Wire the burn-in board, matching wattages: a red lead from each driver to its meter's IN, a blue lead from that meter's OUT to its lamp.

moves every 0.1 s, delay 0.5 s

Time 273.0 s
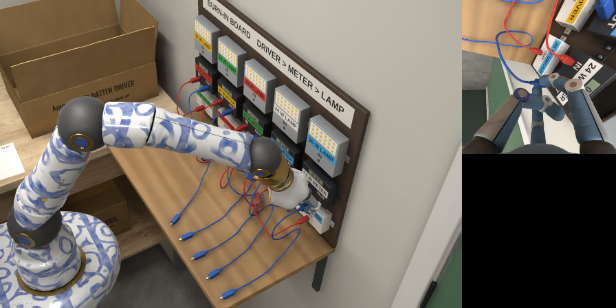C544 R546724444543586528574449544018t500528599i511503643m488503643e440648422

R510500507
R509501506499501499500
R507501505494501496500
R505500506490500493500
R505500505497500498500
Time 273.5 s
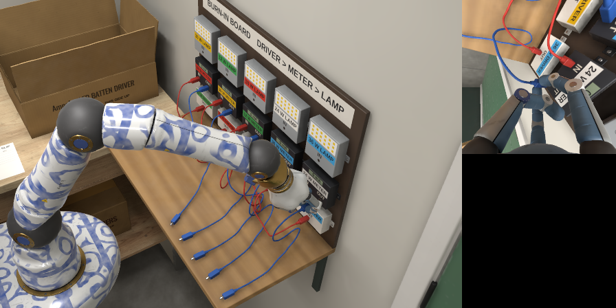C544 R546724444544585528572447546018t500528599i511503643m488503643e441648422

R506500502508500505500
R506502500515500509500
R505501500515500508500e517513480
R503501502504500502500
R502501503493500496500
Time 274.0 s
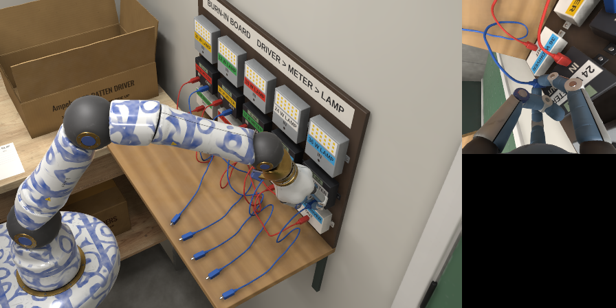C544 R550724447548585523571447547018t500528599i511501642m488502643e442649426

R500501504492500495500
hold
R502501501
hold
Rt500500502i504504500m496503499
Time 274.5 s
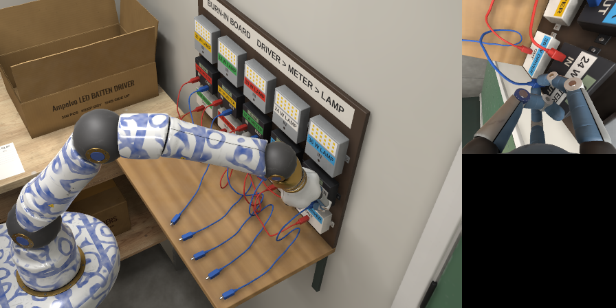C544 R552724447541585534575448540018t500528599i511498641m489500642e447652420

Ri506504499m494504499
Rt500500502m494504499
Ri506503499m494504499
Rt500499498i506506504m496505503
Ri500505503m501504503
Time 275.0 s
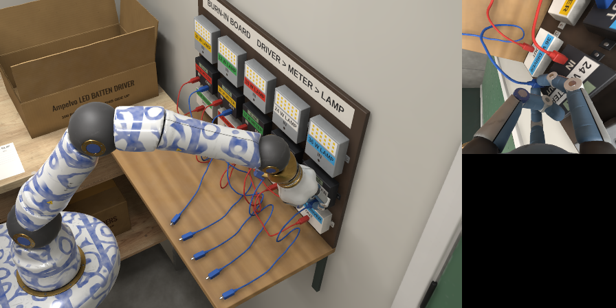C544 R551724447545585528573447544018t500528599i511499641m488500642e445651423

Ri496503503m505502502
Ri497502502m504501502
Ri499501502m502501502
Rt500501501i501502503m499502503
Ri500501502
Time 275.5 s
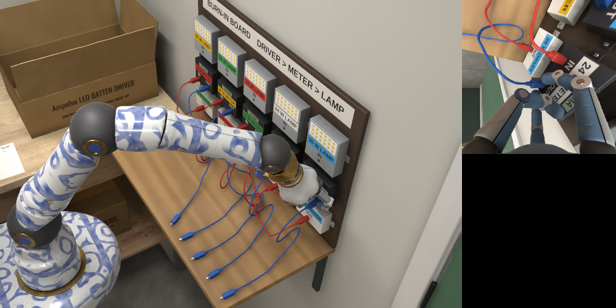C544 R552724448545585528573447544029t500528601i518504641m481505641e445651423

Rt500501502
hold
R500499500t500500502
R497495499499502505500t500500501
R494490497499506509500
R491487496506518511500
R490486495514531511500
R488487495520543512500
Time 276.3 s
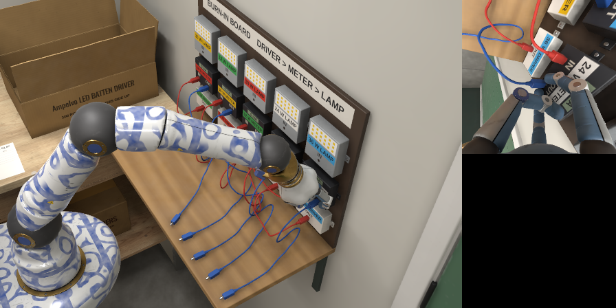C544 R552724448545585528573447544029t500528601i517509647m483510647e445651423

R488490495524550513500
R490494495526553514500
R492496496526554514500
R495499498526553514500
R498499500527553515500
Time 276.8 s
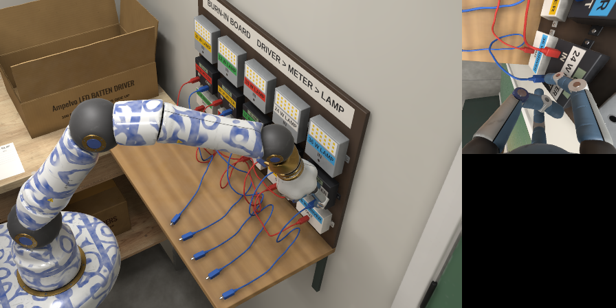C544 R548719446539589525587456520029t500528602i517509647m483510647e444650425

R501500500527553515500
R503501501528553515500
R504503502528552515500
R506506502528552515500
R507510502526549514500
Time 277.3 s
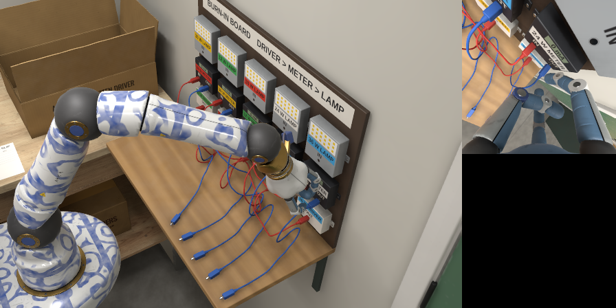C544 R544716444542587527568490427029t500529602i517509647m483510647e438646428

R507513503524545513500
R506514503520535511500
R506514503515526508500
R503509502508514504500
R501503501
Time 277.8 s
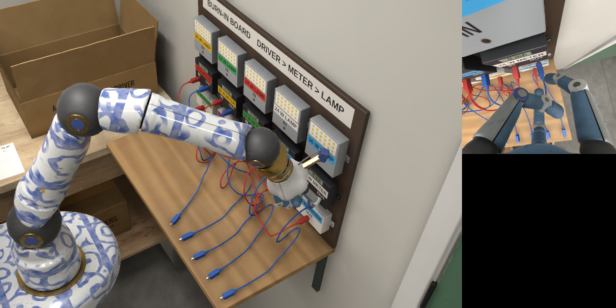C544 R545717445543585529488537408029t500528602i517509647m483510647e439647432

hold
hold
Ri493496501m507496501
Ri486492493m514492493
Ri486492493m514492493
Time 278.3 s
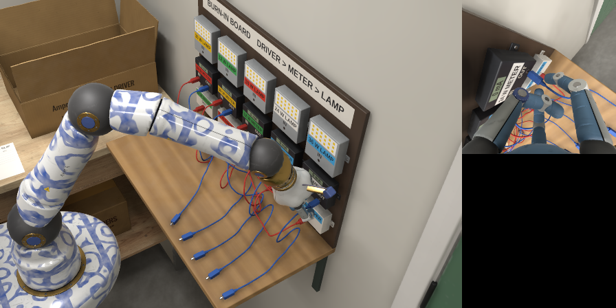C544 R548724446545584530429554454029t500528603i517509647m483510647e442649435

Ri487492492m513492492
Ri486493491m514494491
Ri486494491
Ri487495492m514496492
Rt500499497
